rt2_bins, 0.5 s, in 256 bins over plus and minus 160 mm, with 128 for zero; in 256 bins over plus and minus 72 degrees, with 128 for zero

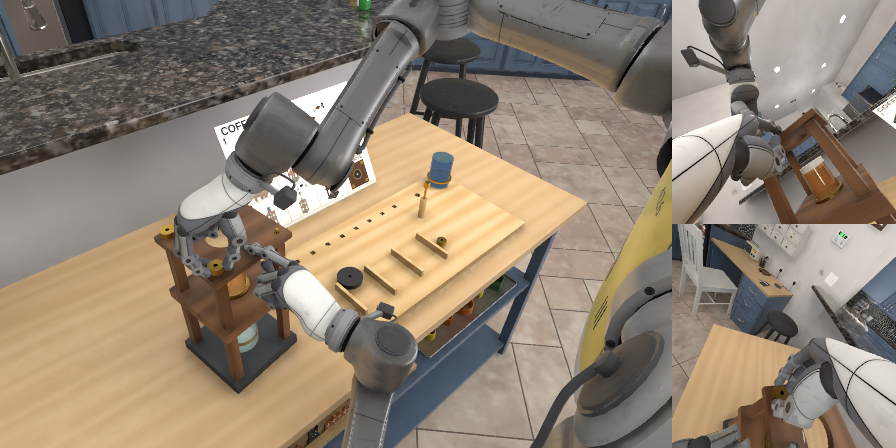R 607 141 322, -1 -1 -100, 69 73 -1, 15, tips 16 35 133, 26 67 135, 7 66 134, -11 44 70. L 569 90 251, 87 6 -49, -49 -4 -87, 0, tips 27 -85 102, 31 -119 131, 5 -44 70, -11 -40 63. Base. Camera 186 463 836, 42 -64 -65, -83 -56 2

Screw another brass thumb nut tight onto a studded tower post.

0 126 129 128 128 128 22 255 128 126 129 128 127 128 128 128 128 128 128 126 128 128 128 128 128 128 255 128 128 128 128 128 128 128 128 128 128 128 128 128 128 128
